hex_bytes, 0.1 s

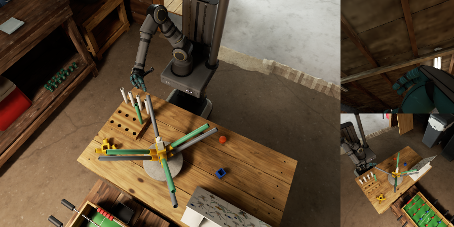R -152 785 594, 49 -7 -87, -48 -86 -20, 37, tips 9 15 104, 17 64 106, 4 64 106. Base. Camera 1918, -3 87 50, 100 3 0

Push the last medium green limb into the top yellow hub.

76E8467778CA8468668BA800800800800800800800800800800800800
